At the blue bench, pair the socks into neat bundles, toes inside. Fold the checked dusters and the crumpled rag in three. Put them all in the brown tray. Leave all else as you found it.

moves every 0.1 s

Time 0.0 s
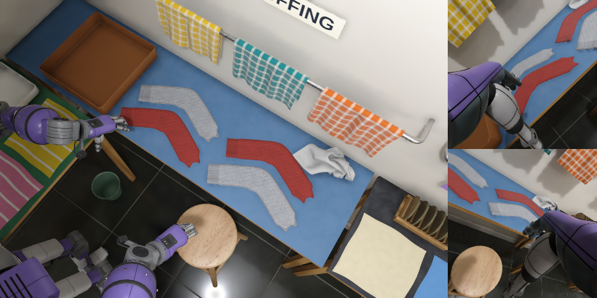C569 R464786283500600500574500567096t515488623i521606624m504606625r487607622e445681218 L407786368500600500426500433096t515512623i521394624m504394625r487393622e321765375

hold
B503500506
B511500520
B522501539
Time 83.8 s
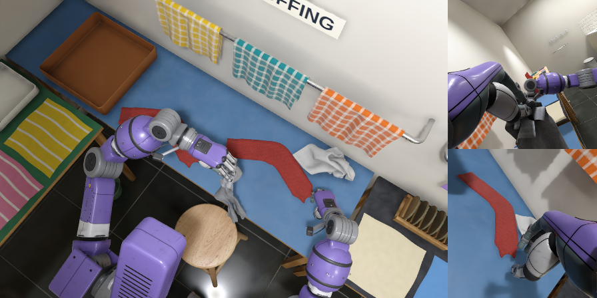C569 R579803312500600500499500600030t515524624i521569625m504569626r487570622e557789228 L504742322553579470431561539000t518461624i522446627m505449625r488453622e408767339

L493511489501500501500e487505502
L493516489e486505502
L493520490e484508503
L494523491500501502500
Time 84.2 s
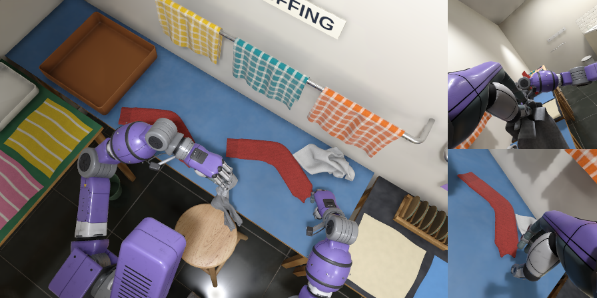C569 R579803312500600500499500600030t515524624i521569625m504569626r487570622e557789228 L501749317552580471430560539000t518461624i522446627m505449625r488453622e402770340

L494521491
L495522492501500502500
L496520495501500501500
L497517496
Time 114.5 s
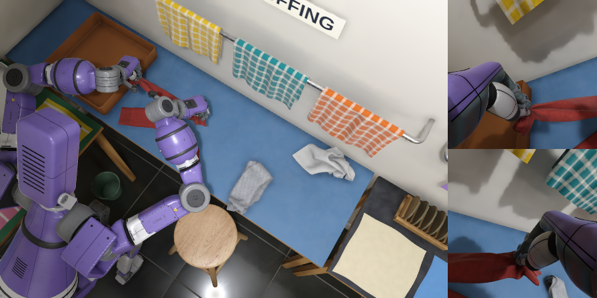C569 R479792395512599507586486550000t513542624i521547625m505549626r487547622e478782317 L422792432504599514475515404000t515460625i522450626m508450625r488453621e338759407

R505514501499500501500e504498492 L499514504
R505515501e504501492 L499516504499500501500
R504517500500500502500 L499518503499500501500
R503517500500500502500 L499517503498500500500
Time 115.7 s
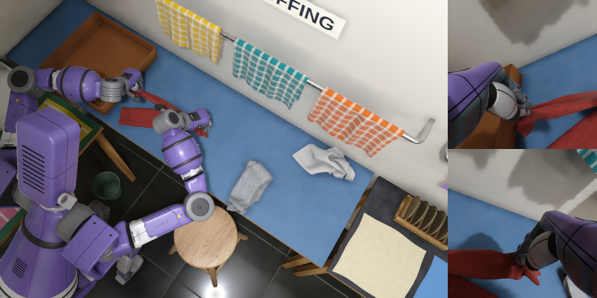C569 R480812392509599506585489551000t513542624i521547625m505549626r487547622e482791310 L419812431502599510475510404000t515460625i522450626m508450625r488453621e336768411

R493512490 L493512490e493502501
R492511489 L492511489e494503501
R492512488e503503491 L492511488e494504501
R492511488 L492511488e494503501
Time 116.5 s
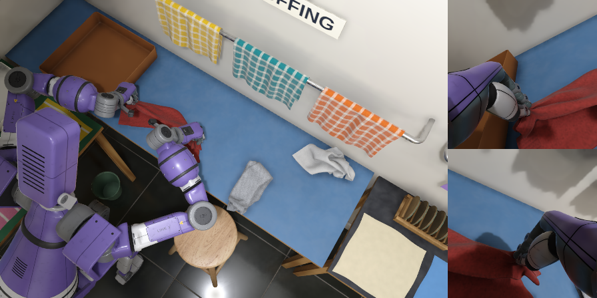C569 R474821383509599506586489551000t513542624i521547625m505549626r487547622e484796303 L413821423502599510475511404000t515460625i522450626m508450625r488453621e331771412

R492512489 L492512489
R493512489 L492512489
R493512490499500502500 L493512489498500500500
R493512490498500503500 L493512490497500501500
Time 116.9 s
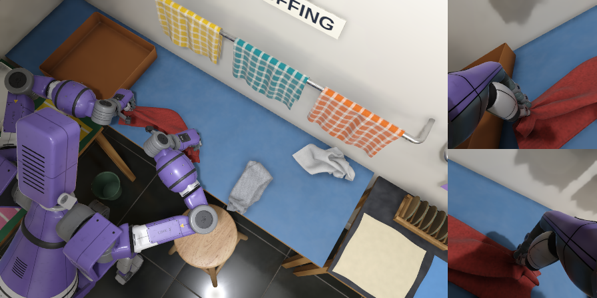C569 R470826378508600505586490551000t513542624i521547625m505549626r487547622e484799300 L409826418502600509475510404000t515460625i522450626m508450625r488453621e330774412

R494511491497501504500 L494511491495500502500
R495510492496500505500 L494510492494500502500
R496508493497500505500 L496508494494500501500e496499500
R497506495498500504500 L497507496496500501500e497498500
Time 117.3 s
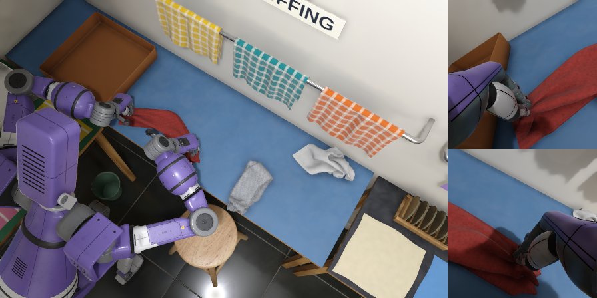C569 R468831375502600501586498551000t513542624i521547625m505549626r487547622e484800299 L407831414500600502475502403000t515460625i522450626m508450625r488453621e329775412

L498503498e499500500
L499502499499500500500
L500501500499500500500
hold
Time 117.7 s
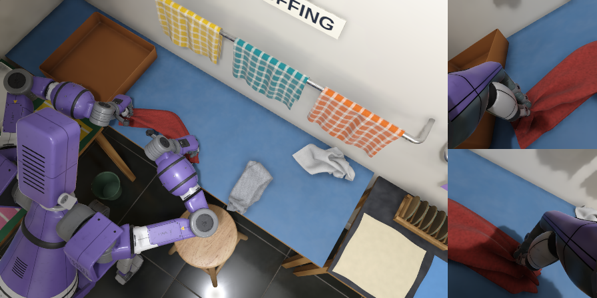C569 R468831374500600500586500551000t513542624i521547625m505549626r487547622e484801298 L406831414500600500475500403000t515460625i522450626m508450625r488453621e328775412

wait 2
R500501500
L500501500
R500502500
hold
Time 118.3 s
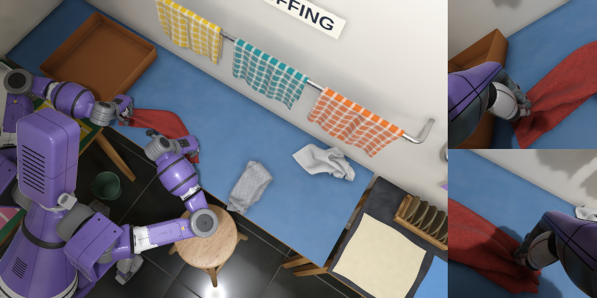C569 R468832374500600500586500551000t513542624i521547625m505549626r487547622e484801298 L406831414500600500475500403000t515460625i522450626m508450625r488453621e328775412

R500502500
L500501500
R500502500
hold
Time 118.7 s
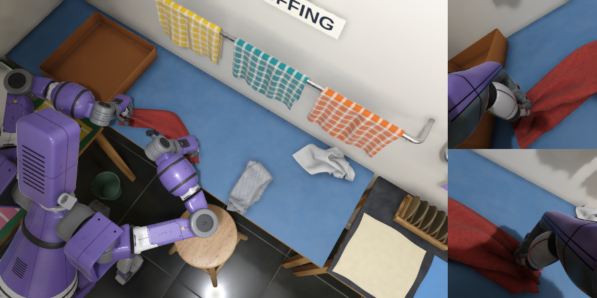C569 R468832374500600500586500551000t513542624i521547625m505549626r487547622e484801298 L406832414500600500475500403000t515460625i522450626m508450625r488453621e328775412

hold
L500501500
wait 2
Rt506531484i498482491m500490494r500503500 Lt504466482i496520490m497509495r499498501
Rt504512494i499498498m499504498r500508500 Lt502486493i498503498m497497499r499488502
Rt502487500i500518501m499514499r498522500 Lt500511499i500484501m498482501r499478501
Rt502478501i500522501m499518500r499523500 Lt501524501i500474501m499478500r499477500
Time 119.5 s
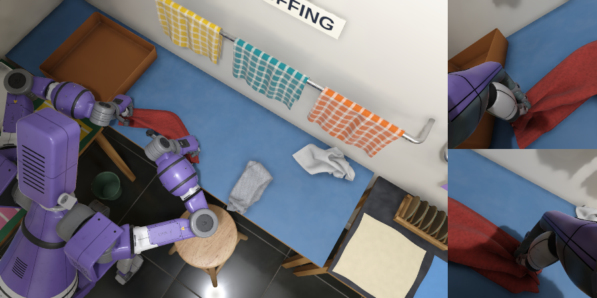C569 R468832374500600500586500551000t513542623i521552625m505555625r487556622e484801298 L406832413500600500475500403000t514455622i521449625m504444625r487442623e328775412

Rt503474501i500522500m499521499r501517500 Lt501529502i500476500m500481499r501484499
Rt500485501i500514500m500513500r502509500 Lt500516501i499487499m499491499
Rt500495500i500506500m500506500 Lt500505501i499496500m500498500
Rt500501500i500501500
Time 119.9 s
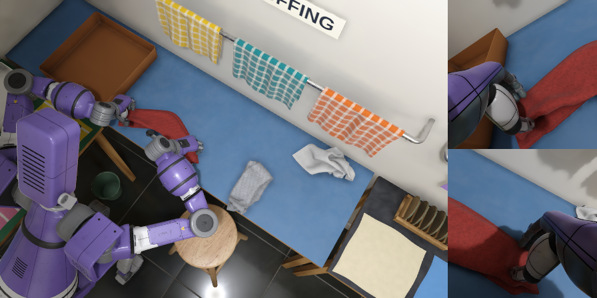C569 R468832374500600500586500551040t515519624i521574626m504574625r488574622e484801298 L406832413500600500475500403040t515481624i521426625m504426625r487427622e328775412

Rm500499500 L500500500
L500501500t500499500
hold
R500501500 L500502500
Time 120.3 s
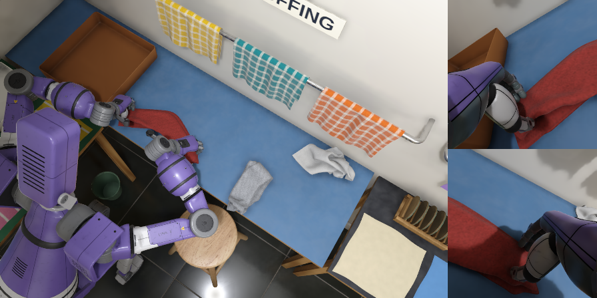C569 R468832374500600500586500551038t515520624i521574626m504573625r488574622e484801298 L406832413500600500475500403039t515480625i521427625m504426625r488426622e328775412

hold
R500502500 L500502500
hold
R500502500 L500502500
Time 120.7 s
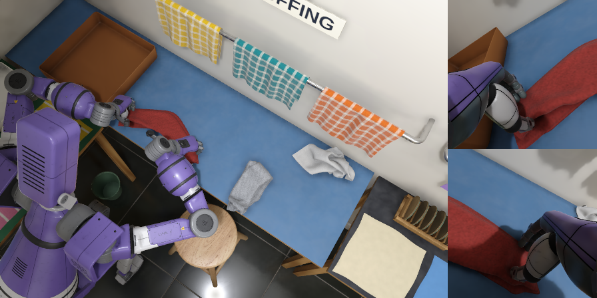C569 R467833374500600500586500551038t515520624i521574626m504573625r488574622e484802298 L406833413500600500475500403038t515480625i521427625m504426625r488426622e328776412

hold
L500502500
Rt499500500 L500502500
hold
Lt500500499
Li501500500
hold
Rt500500501
hold
Lt500499501
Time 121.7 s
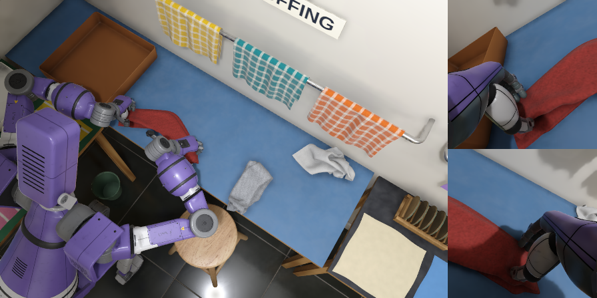C569 R467833374500600500586500551038t515520625i521574625m504573625r488574622e484802298 L406833413500600500475500403038t515480624i521427625m504426625r488426622e328776412

R500502500
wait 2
Rt499500499 L500502500i499500500
hold
R501497500500499500500t499499499i500501500m500501500r500501500 L500497500t500505500i499495500m500495500r500495500
R501487500500498500500 L500488500500502500500t501507500i500494500m500494500
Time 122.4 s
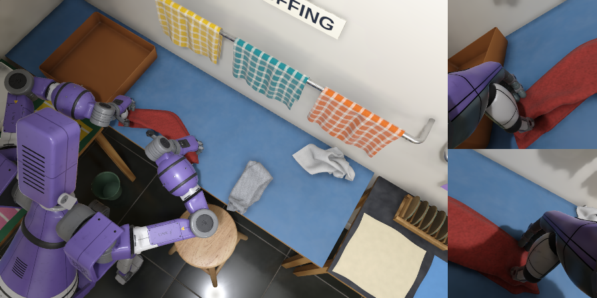C569 R468832374500600500586500551039t515520624i521574626m504574625r488575622e484801298 L406832413500600500475500403042t515481625i520424625m504424625r488424622e328776412

R500479500500495500500 L500479500500503500500t501507500i500494500
R499476500500492500500 L500473500500505500500t500503500i500498500m500499500
R499479501500488500500t501500500 L499475501500507500500t499500500
R499485503500484500500 L499478502500509500500i500501500
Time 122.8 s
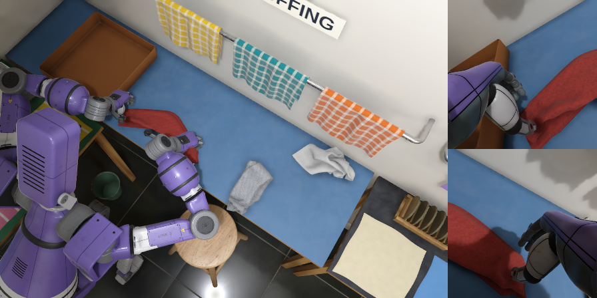C569 R467823374500600500578500562040t515519624i521574626m504574625r488575622e485798297 L406822414500600500467500406050t515486625i521421625m504421625r488422622e325772412

R497489504500482500500 L497483502500510500500t500499500
R496491505500482500500 L497485502500511500500e486494497
R496491506500482500500 L495486502500511500500e483495497
R495493508500482500500 L494487503500511500500e484495496
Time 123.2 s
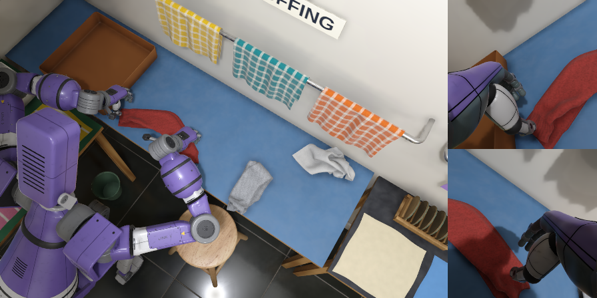C569 R466819377500600500559500581040t515519624i521574626m504574625r488575622e486796294 L405816414500600500453500412049t515485625i521421625m504422625r488422622e320770411

R494494509500482500500e501496498 L494488504500511500500
R494494509500482500500e501496498 L494490504500510500500
R494494509501482500500e500497499 L493490504500510499500
R493496509500482501500e500500501 L492492505500510500500
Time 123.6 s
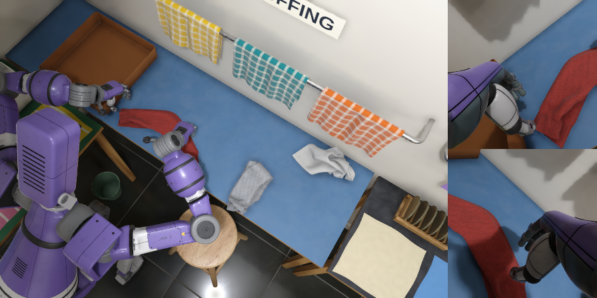C569 R464817380501600500539500592040t515519624i521574626m504574625r488575622e486795294 L402812416500600500441500419049t515485625i521421625m504422625r488422622e313769409

R493497510500481501500 L492491505500511500500
R493497510500482500500 L493492504500511500500
R493498509501482500500 L493493504500510500500
R493499509501482500500 L493493504500510500500
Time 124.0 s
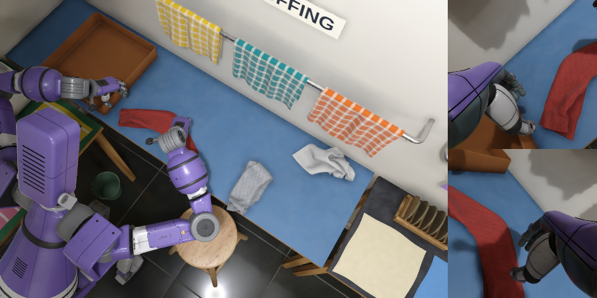C569 R460816384500600500510500599040t515519624i521574626m504574625r488575622e486795296 L399808418500600501428500430049t515485625i521421625m504422625r488422622e307770408

R494500509500481500500 L494493504500511500500
R494500509500482500500 L494494503500512500500
R493501509500482500500 L495494503500512500500
R493502509500482500500 L494494503500512500500
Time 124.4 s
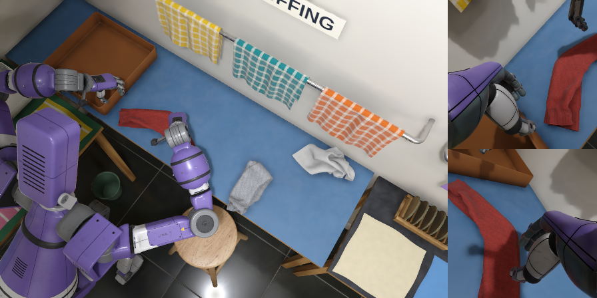C569 R457816388500600500484500599040t515519624i521574626m504574625r488575622e485796299 L396806419500600501418500443049t515485625i521421625m504422625r488422622e302772406

R493503509500482500500 L494494503499512500500
R492504510500481500500 L494494503499512500500
R492505510500482500500 L495495503500512500500
R493506510500482501500 L495495503500512500500
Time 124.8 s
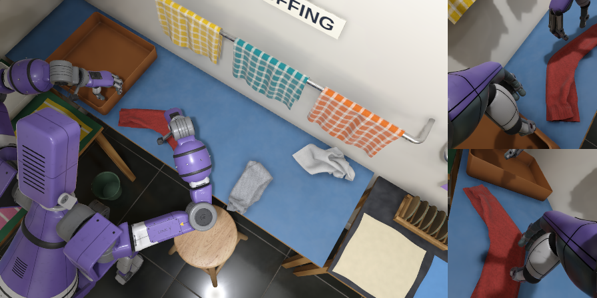C569 R454818392500600500459500591040t515519624i521574626m504574625r488575622e483798304 L394803420500600500409500459049t515485625i521421625m504422625r488422622e299773405

R494507509500482501500e495501513 L494495503500512500500
R494507508500481500500 L494495502500512500500
R495507507500481499500 L494496502500512500500
R495508505500482500500 L494497502500512500500
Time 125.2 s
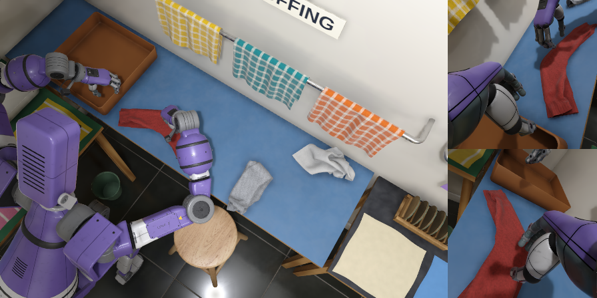C569 R452821395500600500436500577040t515519624i521574626m504574625r488575622e481798310 L392801421500600500403500475049t515485625i521421625m504422625r488422622e298774405

R497510504500485500500 L494497502500514500500
R498513503500490500500 L494497502500516500500
R499516503500493500500 L495497501500517500500
R499518502500495500500 L495498501500516500500e501499500
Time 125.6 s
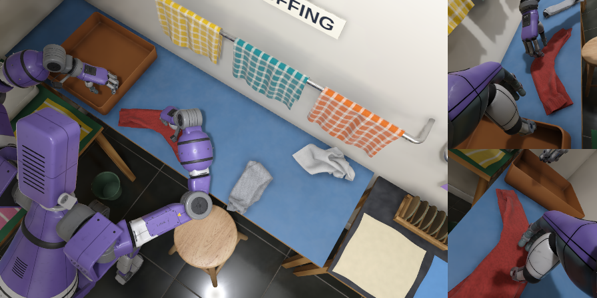C569 R451826397500600500425500566040t515519624i521574626m504574625r488575622e479801314 L389800422500600500400500498049t515485625i521421625m504422625r488422622e297775405

R499516501500496500500 L496498500500513500500
R500513501500497500500 L496498500500511500500
R500510501 L498499500500508500500
hold
